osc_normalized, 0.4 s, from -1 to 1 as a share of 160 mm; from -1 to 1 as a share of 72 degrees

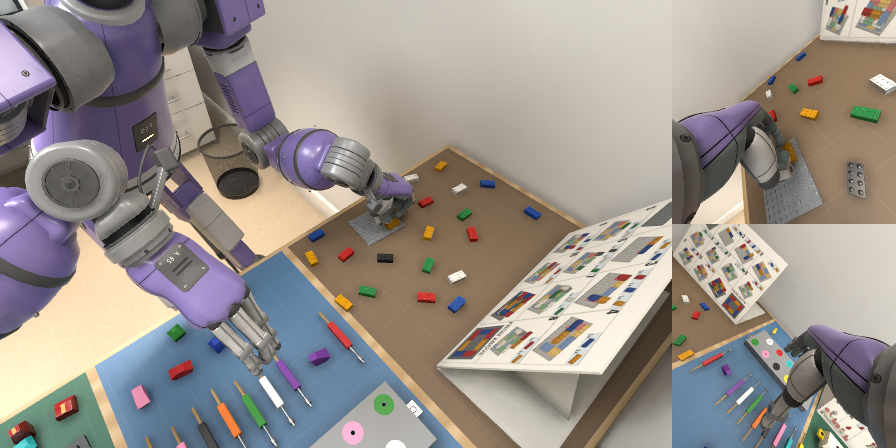R 419 -207 225, 0 0 -100, 100 0 0, 96, tips 15 -12 123, 21 106 124, 4 106 125, -13 107 122. L 441 210 19, 0 0 -100, -43 -90 0, 3, tips 18 -33 106, 18 -60 108, 6 -44 74, -10 -41 66. Base. Camera 658 -331 655, -37 55 -75, 85 52 -4

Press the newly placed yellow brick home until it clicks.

[0.000, 0.000, 0.000, 0.000, 0.000, 0.000, -1.00, 0.000, 0.000, 0.000, 0.000, 0.000, 0.000, 0.000, 0.000, 0.000, 0.000, 0.000, 0.000, -0.002, 0.003, -0.043, 0.000, 0.000, 0.000, 0.93, 0.000, 0.000, 0.000, 0.000, 0.000, 0.000, 0.000, 0.000, 0.000, 0.000, 0.000, 0.000, 0.000, 0.000, 0.000]
